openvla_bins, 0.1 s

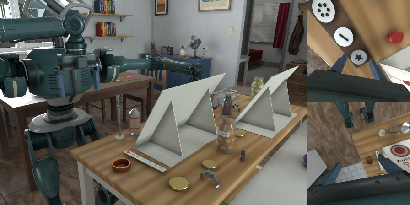R -249 -44 786, 0 95 30, 77 -20 60, 110. L 221 27 1271, 0 95 31, -4 31 -95, 66. Base. Camera 457, 1 -95 -31

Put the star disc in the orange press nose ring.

128 128 128 128 128 128 255 128 130 128 128 128 128 152 128 128 128
